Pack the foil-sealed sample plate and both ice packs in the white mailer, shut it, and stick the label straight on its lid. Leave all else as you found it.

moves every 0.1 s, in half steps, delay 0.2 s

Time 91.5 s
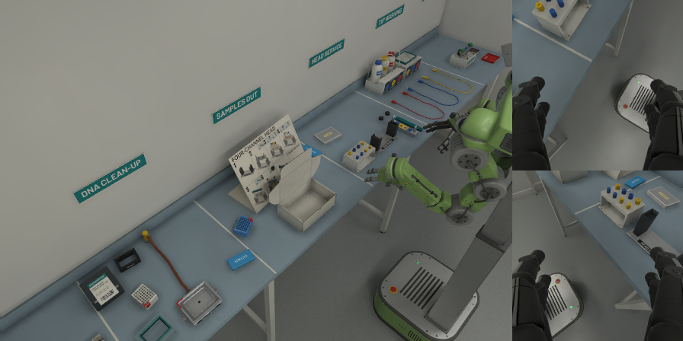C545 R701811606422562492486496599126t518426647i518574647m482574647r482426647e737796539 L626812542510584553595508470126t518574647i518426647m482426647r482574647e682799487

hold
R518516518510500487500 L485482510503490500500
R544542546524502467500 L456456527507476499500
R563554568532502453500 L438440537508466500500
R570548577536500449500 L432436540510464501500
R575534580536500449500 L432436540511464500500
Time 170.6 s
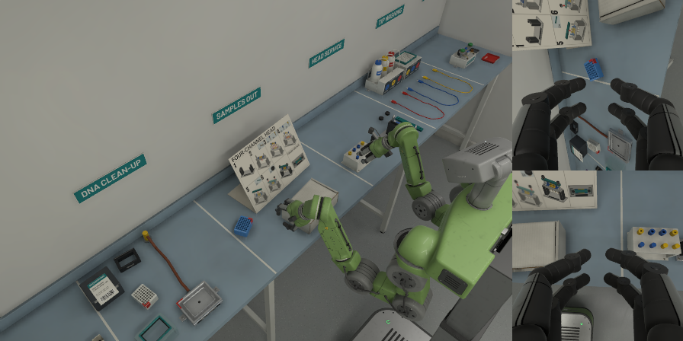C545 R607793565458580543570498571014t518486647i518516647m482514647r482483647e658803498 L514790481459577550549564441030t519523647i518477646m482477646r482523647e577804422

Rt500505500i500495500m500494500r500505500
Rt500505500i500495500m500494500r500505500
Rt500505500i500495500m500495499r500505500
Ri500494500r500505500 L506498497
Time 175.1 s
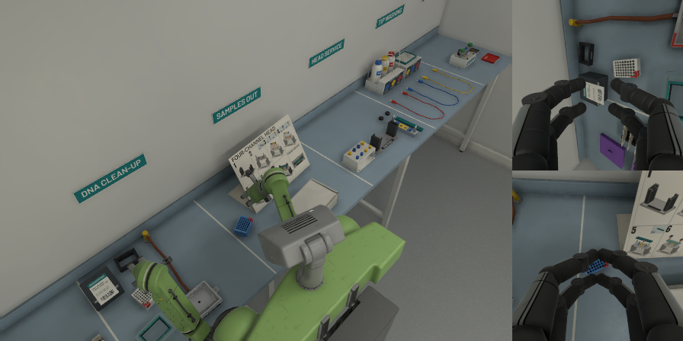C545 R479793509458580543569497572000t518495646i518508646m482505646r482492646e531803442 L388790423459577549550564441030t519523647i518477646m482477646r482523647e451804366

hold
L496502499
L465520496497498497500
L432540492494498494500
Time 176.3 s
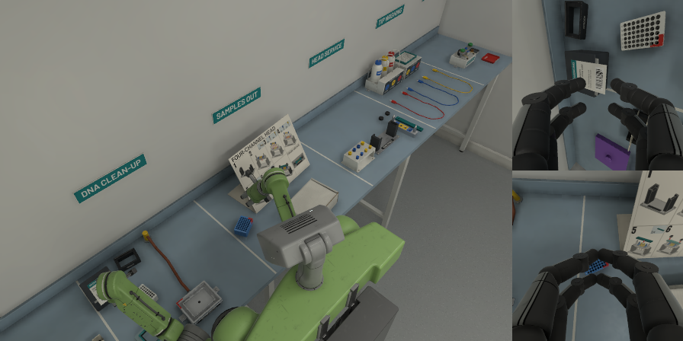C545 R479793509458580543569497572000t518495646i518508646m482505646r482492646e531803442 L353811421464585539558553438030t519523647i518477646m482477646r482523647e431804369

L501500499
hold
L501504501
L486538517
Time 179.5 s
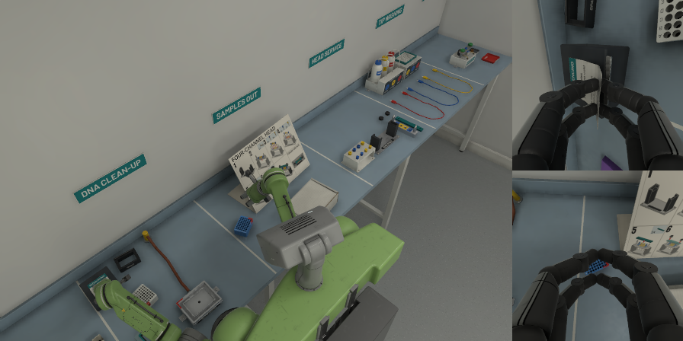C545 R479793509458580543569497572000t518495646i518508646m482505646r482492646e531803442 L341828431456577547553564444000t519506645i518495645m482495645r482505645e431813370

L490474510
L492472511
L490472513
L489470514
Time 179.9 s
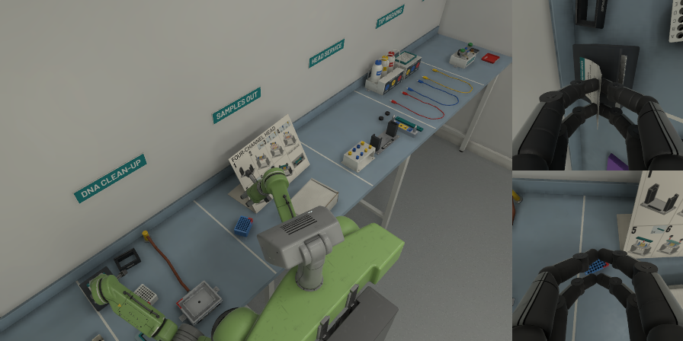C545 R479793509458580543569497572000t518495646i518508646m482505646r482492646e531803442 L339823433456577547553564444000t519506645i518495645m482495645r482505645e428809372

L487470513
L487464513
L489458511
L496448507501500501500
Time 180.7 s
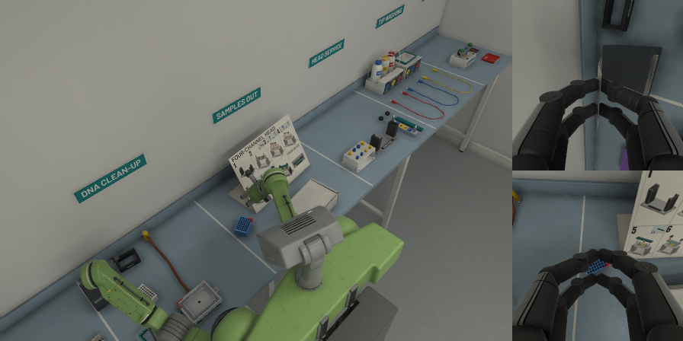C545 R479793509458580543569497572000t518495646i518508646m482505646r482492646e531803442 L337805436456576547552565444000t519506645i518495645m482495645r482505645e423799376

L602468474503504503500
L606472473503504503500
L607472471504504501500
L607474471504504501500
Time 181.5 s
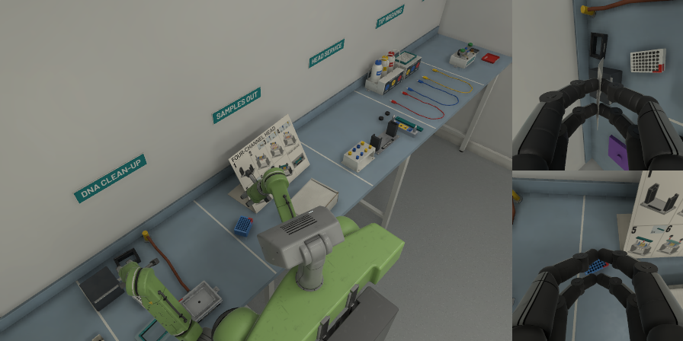C545 R479793509458580543569497572000t518495646i518508646m482505646r482492646e531803442 L380792425454571553546570446000t519506645i518495645m482495645r482505645e449808365

L523494494
hold
hold
L501500499
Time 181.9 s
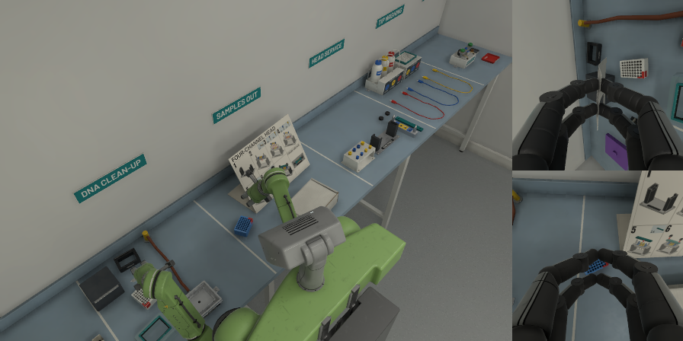C545 R479793509458580543569498572000t518495646i518508646m482505646r482492646e531803443 L388790423454571554545571446000t519506645i518495645m482495645r482505645e454808363

hold
L506498497
hold
hold
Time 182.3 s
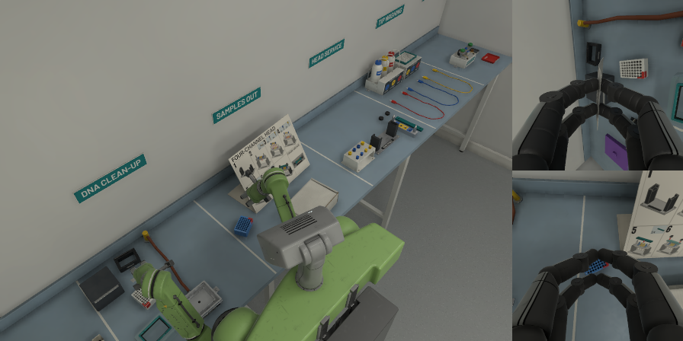C545 R479793509458580543569497572000t518495646i518508646m482505646r482492646e531803442 L388790423455571554545571446000t519506645i518495645m482495645r482505645e454808363

L501500499
hold
hold
B499497500
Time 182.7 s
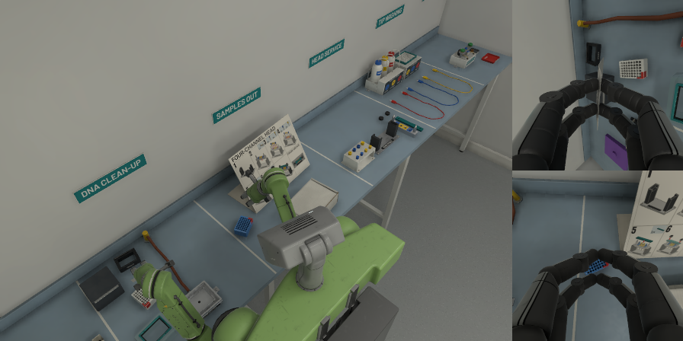C545 R479793509458580543569497572000t518495646i518508646m482505646r482492646e531803443 L388790423455571554545571446000t519506645i518495645m482495645r482505645e454808363

B496491501
B494484502
B491477503
B489470503
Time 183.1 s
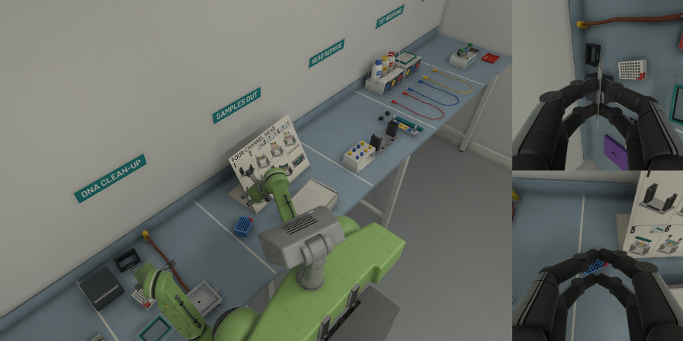C545 R481793510458580543569497572000t518495646i518508646m482505646r482492646e534803444 L390791424455571554546571446000t519506645i518495645m482495645r482505645e458808364

B487464503
B485459504
B483454505
B481450505
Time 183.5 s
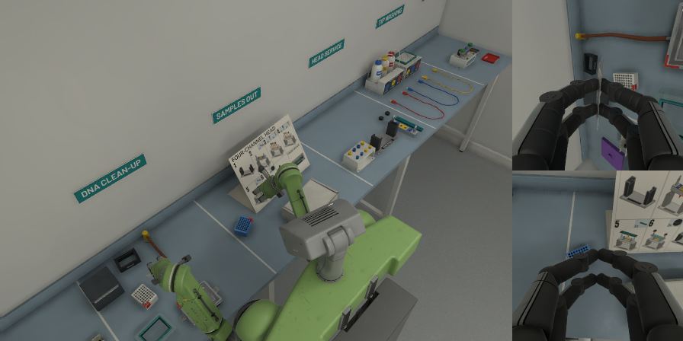C545 R495793516458580543568497573000t518495646i518508646m482505646r482492646e548803450 L406790429454571554546571446000t519506645i518495645m482495645r482505645e472808370

B480446505
B478441506
B477438506
B476436506
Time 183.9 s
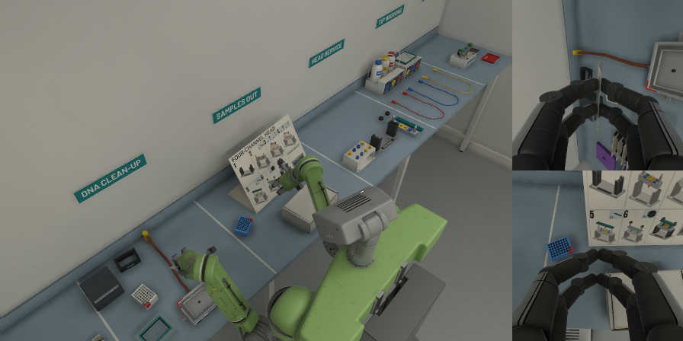C545 R515793525457580542567497574000t518495646i518508646m482505646r482492646e570803460 L427790436453571553547571447000t519506645i518495645m482495645r482505645e495808379

B476434506
B475433507
B475432507
B475433507
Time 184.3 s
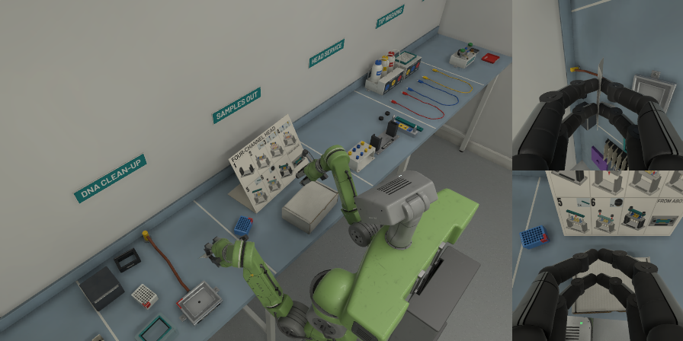C545 R541793537456580541566497575000t518495646i518508646m482505646r482492646e596803473 L454790447452571552548571448000t519506645i518495645m482495645r482505645e523808390

B476434507
B476436506
B477437506
B478440506
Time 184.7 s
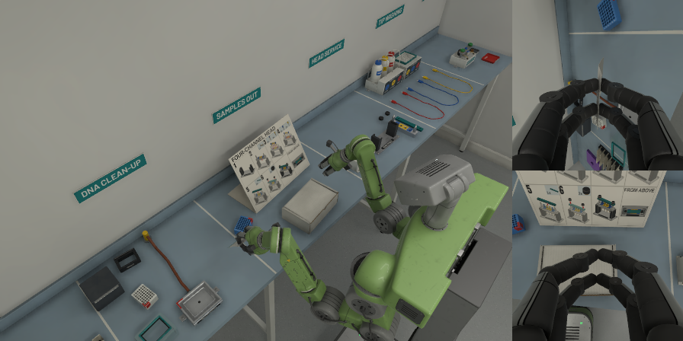C545 R566793550455580540564498577000t518495646i518508646m482505646r482492646e622803486 L481790457451571551549571449000t519506645i518495645m482495645r482505645e551808402

B479444506
B480449505
B482453505
L497500494 B484458504
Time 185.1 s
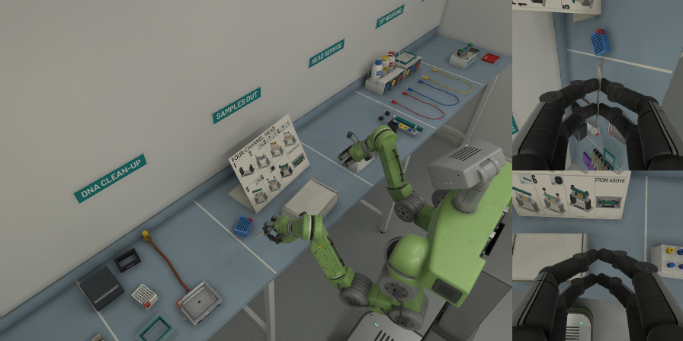C545 R587793561455580539563498578000t518495646i518508646m482505646r482492646e644803498 L504790467450571550550571450000t519506645i518495645m482495645r482505645e575808413

B487463504
B489469503
B491475502
B493482502
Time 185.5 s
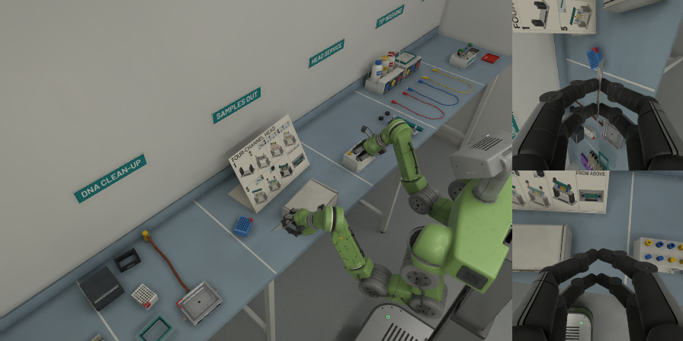C545 R601793568454580539562498578000t518495646i518508646m482505646r482492646e659803507 L519790474449571549550571450000t519506645i518495645m482495645r482505645e590808420

B496489501
B498495501
hold
hold
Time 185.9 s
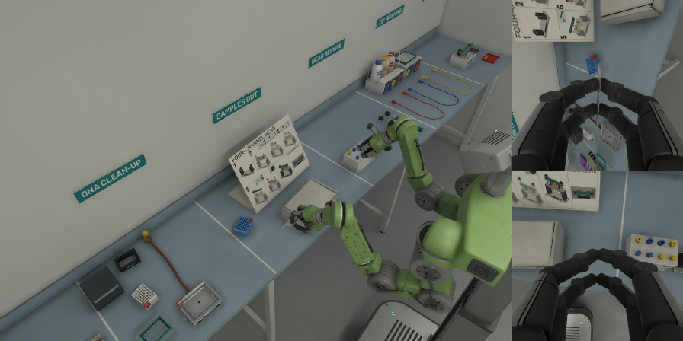C545 R606793571454580538562498579000t518495646i518508646m482505646r482492646e664803509 L524790476449571549550571450000t519506645i518495645m482495645r482505645e595808423

hold
hold
hold
R489506500500484503500 L520510542503498503500
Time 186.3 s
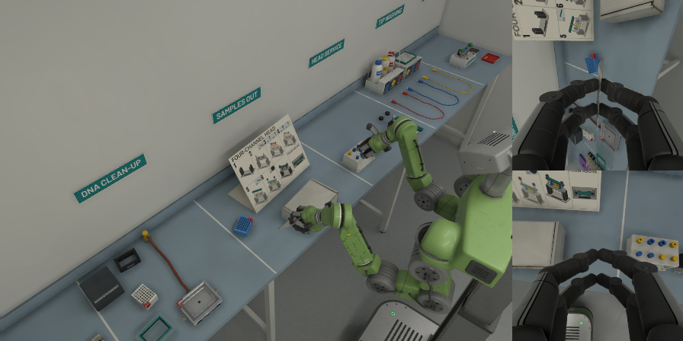C545 R605793570454580539562497579000t518495646i518508646m482505646r482492646e664803509 L523790475449571549551571451000t519506645i518495645m482495645r482505645e595808422

R470516502500468506500 L534524585506498506500
R465520504500462508500 L540528602506498508500
R465520504500462508500 L540528602507498507500
R466518503500462508500 L542528600507498507500
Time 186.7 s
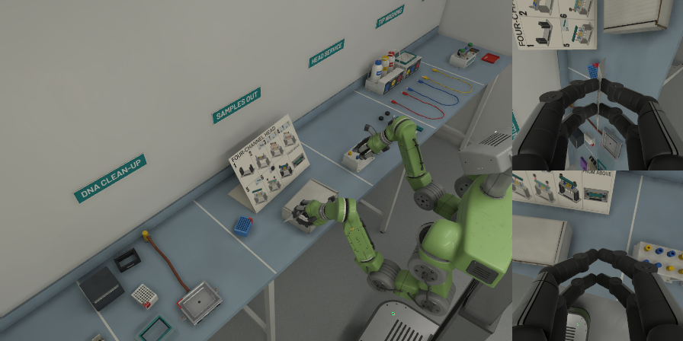C545 R599796571445578529546499589000t518495646i518508646m482505646r482492646e663805512 L529794490446568550549574453000t519506645i518495645m482495645r482505645e599812427

R466518503501462510500 L542526597509498508500
R465518502501462510500 L542526597509498508500
R465518502500462508500 L542526597509498508500
R465518502500462508500e494496517 L540528599507498507500e514516542
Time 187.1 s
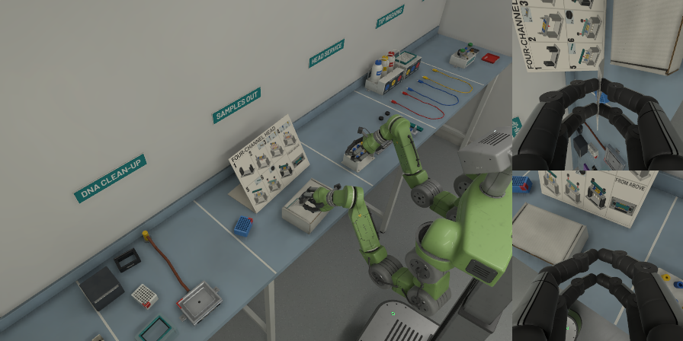C545 R591800571434575512519501598000t518495646i518508646m482505646r482492646e662807517 L538800512441562552546579458000t519506645i518495645m482495645r482505645e603817434

R463518503500462508500e483502534 L539528597507498507500e504508527
R465518504500464508500 L534524585507498507500
R463516503500464508500 L529518565506498506500
R463516500500462508500 L516508535
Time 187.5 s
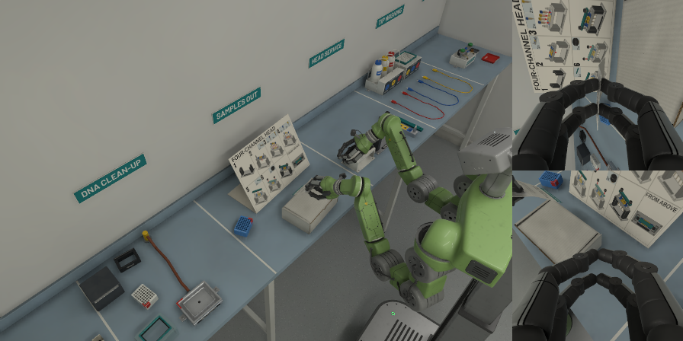C545 R583804572430571492490502600000t518495646i518508646m482505646r482492646e659807524 L546806533437556554542583463000t519506645i518495645m482495645r482505645e607818442

R466514500500464508500
R480508497500478506500
R493502496 L500500494
hold
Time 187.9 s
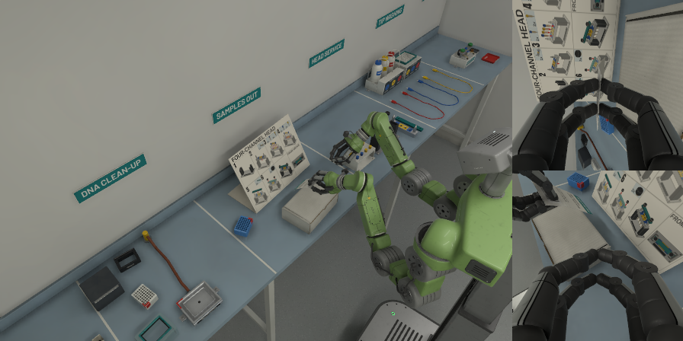C545 R576808572430567475467501594000t518495646i518508646m482505646r482492646e655803530 L548807538436555554541584464000t519506645i518495645m482495645r482505645e608818444

R503498497
hold
hold
L497498497
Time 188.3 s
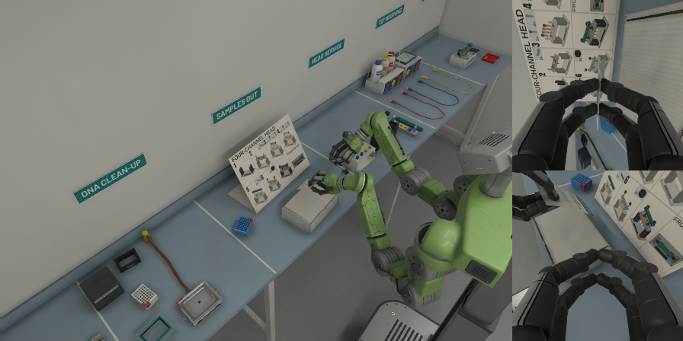C545 R576808572430567475467501594000t518495646i518508646m482505646r482492646e655804530 L548807538436555554541584464000t519506645i518495645m482495645r482505645e608818444

R497500497 L494498497
hold
hold
hold
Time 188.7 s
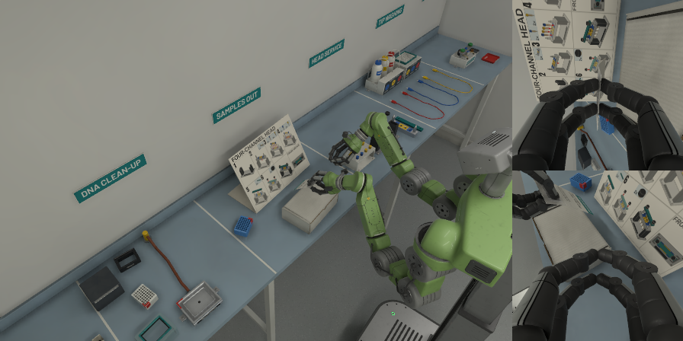C545 R576808572430567475467501594000t518495646i518508646m482505646r482492646e655804530 L547807538436555554541584464000t519506645i518495645m482495645r482505645e607818444

R479502487506488497500 L504532499504500504500t500489495i500518491m500519489r500480489
R452508478508476494500 L506560500509500508500t500493497i500512494m500514493r500485493
R435512472508468491500 L506558494t500495498i500508496m500510495r500489495
R429512469510464490500 L507542490t500497499i500505498m500507497r500492497
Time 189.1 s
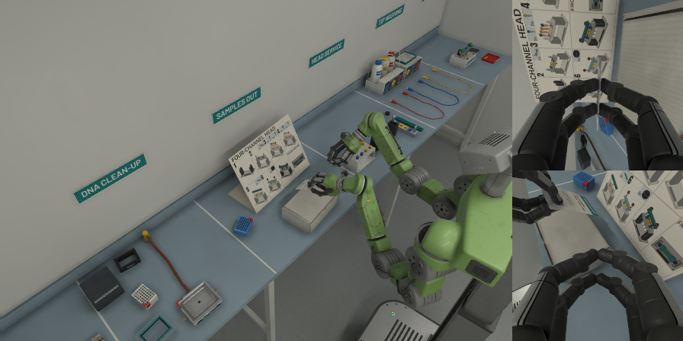C545 R571809570434569471459499591000t518495646i518508646m482505646r482492646e651801532 L548814538435551556539586467000t519507645i518495645m482495645r482506645e609822441

R429512466511464491500 L514530486499500499500t500498499i500503498m500505497r500494497
R433516462510468493500i500497499m500497499r500503499 L520526483497500497500t500499500i500502499m500504498r500495498
R435522449508478494500t500501499i500498499m500498499r500502499 L518524482496500496500t500499500i500501500m500503499r500496499
R433530434507490496500 L517524483494500494500t500501500i500501500m500503499r500497499
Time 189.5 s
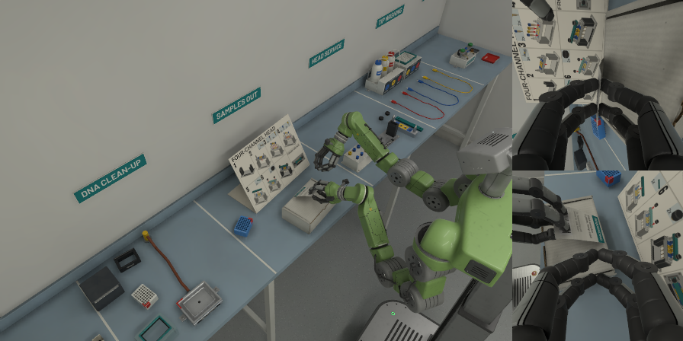C545 R556813564448575460436497577000t518495646i518508646m482505646r482492646e638792535 L550821536435551556539586466000t519507646i518494646m482493646r482506646e611825436

R435538424506498497500i500499499m500499499r500501499 L514522486494500492500i500501500m500502499r500498499
R437542424504500499500t500501500i500499500 L511522489493500490500i500501500m500502499
R453548442m500499500r500501500 L508520491491500492500t500499500i500499500m500501500r500499500
R472552463 L506514494493500493500t500499500m500499500r500501500
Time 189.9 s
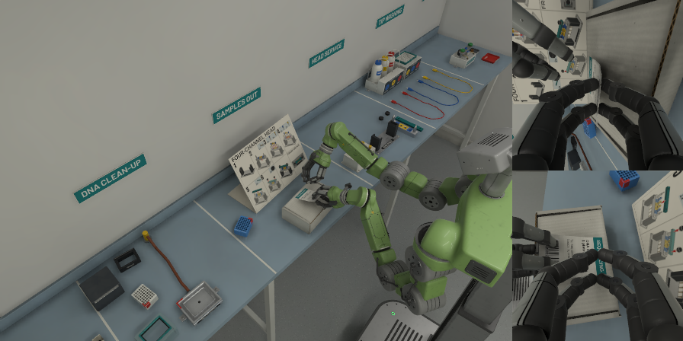C545 R541821549452578460432496573000t518494646i518508646m482505646r482491646e629794527 L553827533438557553544582463000t519509646i518494646m482493646r482506646e612826434

R487546482 Lt500501500i500498500
R499536493t500502500 L503496500t500502500i500498500m500498500r500502500
R503522497m500498500r500502500 Lt500503500i500497500m500497500r500503500
R504524499i500498499r500502500 L501496499t500506500i500494500m500494500r500507500
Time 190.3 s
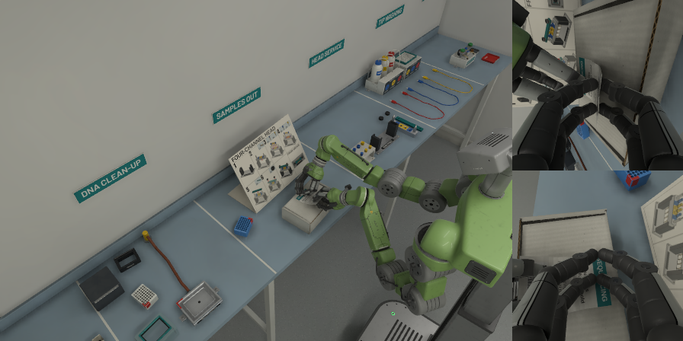C545 R537829544452578460432495573000t518494646i518508647m482505646r482491646e628798524 L554829533440561551546579460001t518509646i518492646m482492646r482508646e612825434

R503524497500500497500 L501498499t500509499i500491500m500492500r500511499
L501500499499500499500t500509499r500510499
L503502497t500506500r500508499
R504524499i500497499r500503500 Lt500504500
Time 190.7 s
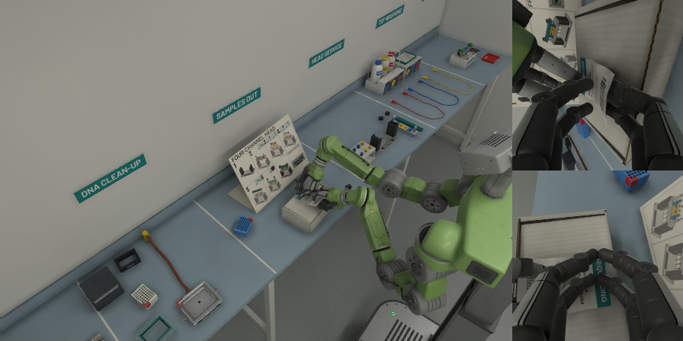C545 R537829544452578461432495574000t518495647i518508647m482504646r482491646e628798524 L554829533440561551546579460018t518519646i518484646m482484646r482518647e612825435

Rt500502499 L506498494i500501500m500501500r500502499
Rm500498500 L510500493t500499500m500501500r500499500
Rr500504500 L514500489
L520498483r500499500
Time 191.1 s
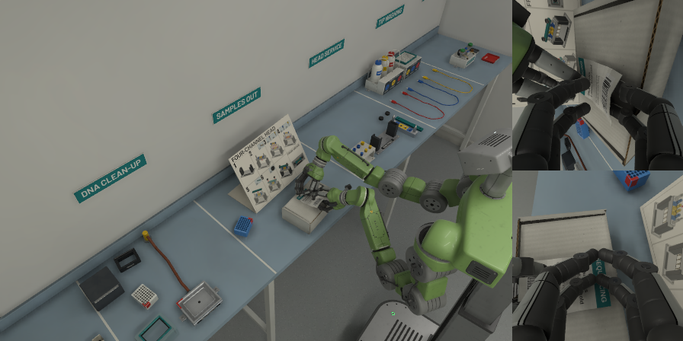C545 R537829544452578461432495574000t518495646i518508647m482504646r482490646e628798524 L554829532440561551546579460022t518521646i518484646m482484646r482519646e612825434

Rt500502500 L525494477t500499500i500501500m500501500r500500499
L530490473t500498500i500498500m500498500r500503500
L523484480t500498500r500501500
Rt500502499 L517478486
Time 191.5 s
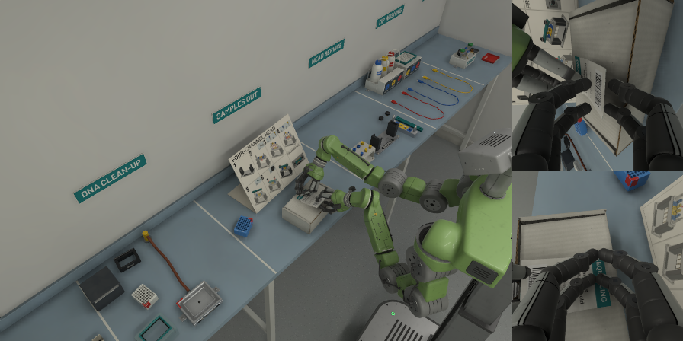C545 R537829544452578461432495574000t518495647i518508647m482505646r482491646e628798524 L559828528440561551546579460019t518520646i518484646m482484646r482517646e614826430

L510484493
Rr500503500
hold
hold
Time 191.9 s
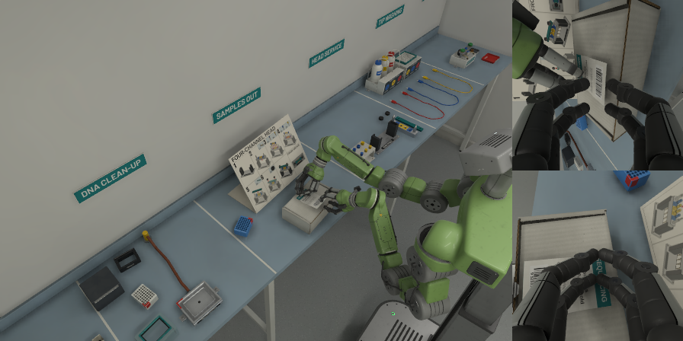C545 R537829544452578461432495574000t518495647i518508647m482504646r482491646e628798524 L562825526440562551547579460020t518518646i518482646m482482646r482518646e615825430

hold
hold
L499502504
hold
hold
